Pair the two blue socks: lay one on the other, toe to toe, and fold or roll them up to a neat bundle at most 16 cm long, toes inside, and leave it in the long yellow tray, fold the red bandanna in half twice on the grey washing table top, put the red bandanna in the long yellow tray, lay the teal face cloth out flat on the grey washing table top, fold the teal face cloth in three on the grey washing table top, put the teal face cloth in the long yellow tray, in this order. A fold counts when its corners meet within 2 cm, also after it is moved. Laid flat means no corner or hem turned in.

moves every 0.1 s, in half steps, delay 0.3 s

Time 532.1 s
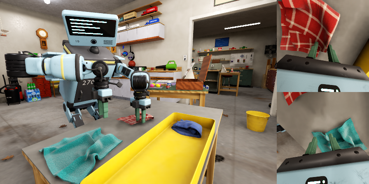C512 R458555393499600500563500422040e382496383 L501574419500600500572500430032e497518496

hold
hold
L500502500500500500490
hold
hold
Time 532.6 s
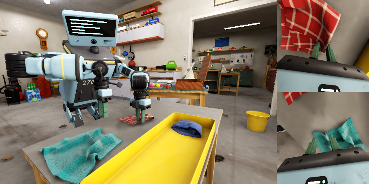C512 R458555393499600500563500422040e382496383 L501574419500600500572500430022e497518496

hold
L500500500500500500494
hold
hold
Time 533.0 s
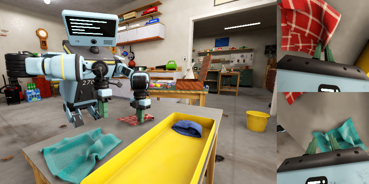C512 R458555393499600500563500422040e382496383 L501574419500600500572500430012e497518496

hold
L500500500500500500495
hold
hold
hold
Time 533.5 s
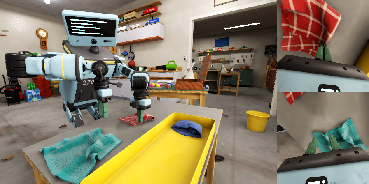C512 R458555393499600500563500422040e382496383 L501574419500600500572500430003e497518496

L502488502500504500500
L505474507500510500500
L508454513500518500500
L512440518500530500500e530474516
L515432524500548500500e537466523
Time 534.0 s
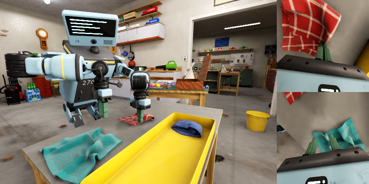C512 R458555393499600500563500422040e382496383 L501574419500600500571500430002e498518496

L520432533500564500500e541466528
L523440538502578500500e538470532
L525448538502586500500e534472531
L527460536500590500500e534476533
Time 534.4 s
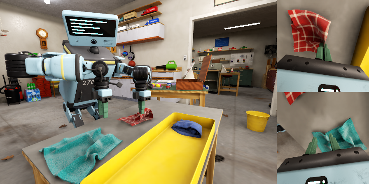C512 R458555393499600500563500422040e382496383 L504562423501600500553499415002e504513500

L527468536500592500500
L527478536502590500500
R502500500 L528482534500590500500
R509502505 L528490532500592498500
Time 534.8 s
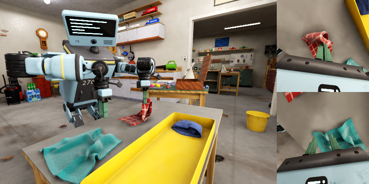C512 R458555393499600500563500422040e382496383 L509550431500600499493499400002e512507507

R522506513 L528496530500592498500
R539510522 L530502530502592500500e520488531
R554512530500502500500 L530504528502590500500
R562514535 L531508526500590500500
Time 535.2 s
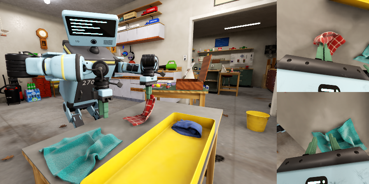C512 R459555394499600500563500422040e383496383 L515546438500600499432500427002e517505514

R565516537 L531516525500592500500
R567516538e567504530 L533522525500592498500
R567516538 L533526523500590498500
R564514535500502500500 L533532521500586500500e509504523
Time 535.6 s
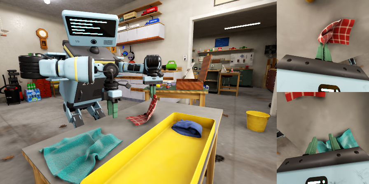C512 R469557400499600500562501422040e394498386 L521547445500600500401500487002e521504521

R558512532 L530536516500580500500
R543510524 L522530513500560500500
R526508516 L513524508500538498500
R513502506 L508510503498520498500
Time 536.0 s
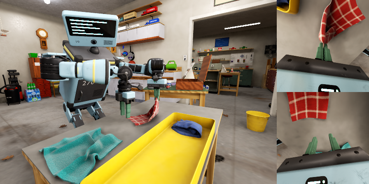C512 R484561408499600500562501421040e409499394 L529553450500600500414500551002e524506526

R506500503 L502504500500510500500
hold
hold
hold
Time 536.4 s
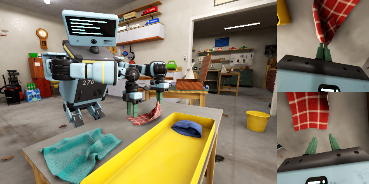C512 R490562412499600500562501421040e416501399 L532558452501600500434500575002e524507528

hold
hold
L500500502
hold
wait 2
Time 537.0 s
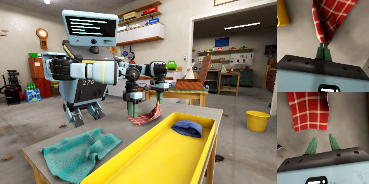C512 R491562412499600500562501421040e416501399 L532558452500600500436500577002e524507528

R514520502500510500500
R528538502502522500500
R534544505504526503500 L500500500
R530536504502524502500
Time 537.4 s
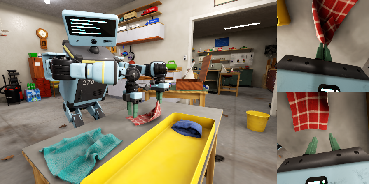C512 R491563412499600500561501421040e416501399 L532558452500600500436500577002e524507528

R520532503502524500500
R512528502502522500500
R506522501502514500500
R502514500
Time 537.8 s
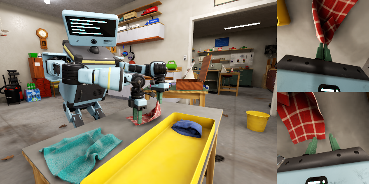C512 R497572413497600502545503411040e422506405 L532558452500600500436500577002e524507528

hold
hold
hold
hold
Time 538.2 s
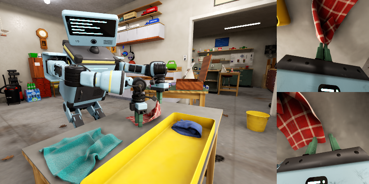C512 R498575413498600504537504407040e424509407 L532558452500600500436500577002e524507528

R500506500
R498506502500500500491
R497506504
R497506508502500502491
R497506508
R495506507500498500491
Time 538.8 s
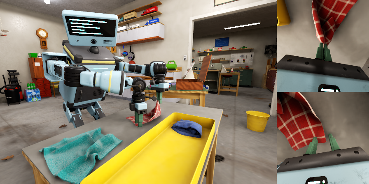C512 R498575413498600503537504407031e423509407 L532558452500600500436500577002e524507528

R495506509500498500500
R495506509500500500495
R495506509
R495506507500500500495
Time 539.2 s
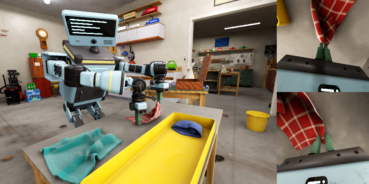C512 R498575414498600504537504407014e423509407 L532558452500600500436500577002e524507528

R495506507
R495506507
hold
R497508504
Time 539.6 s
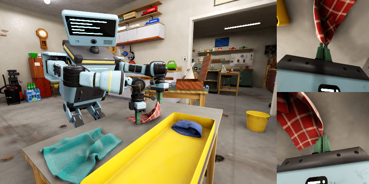C512 R497575416498600504537504407002e422509406 L532558452500600500436500577002e524507528

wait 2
R498496502500496502500 L500496500500498500500
R496484499500492502500 L498492500
R497462495498488498500 L496482501500496500500
R495444493496484497500 L494476503500492500500
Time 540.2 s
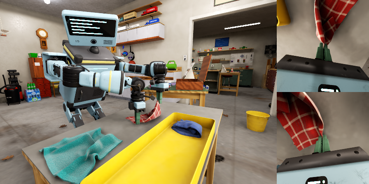C512 R497575417498600504537504407002e422509406 L532558452500600500436500577002e524507528

R493432491496482497500 L492470503500490500500
R494428487498478500500 L492466503500490500500
R497422481498474500500 L492460501500488500500
R497420479498472500500e495452493 L494456501500488500500
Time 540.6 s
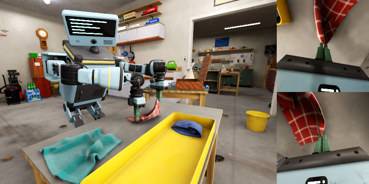C512 R496568416499600502545502411002e421505404 L531554452500600500433500574002e525506529

R497422475498470498500e493452493 L494452499498488500500
R500426474497468495500 L496454499496488497500
R502434472495470493500 L498456498493488493500
R504444472491472491500 L501462496493488489500
